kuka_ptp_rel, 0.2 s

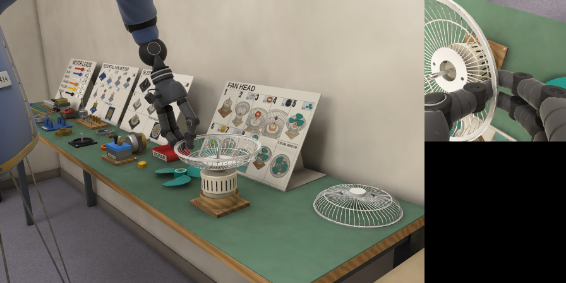R joints 129 19 -128 129 -69 1 54, 646 -144 162, 29 -27 -92, -66 64 -39, 0, tips 0 -9 175, 15 8 177, -15 8 177. Torso joints 622. Base. Camera 619 -1265 490, 8 96 -28, 99 -10 -4

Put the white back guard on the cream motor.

PTP_REL {A1 -0.66, A2 -0.24, A3 -0.42, A4 0.00, A5 0.29, A6 -0.82, A7 0.30}
GRIP(0.2)
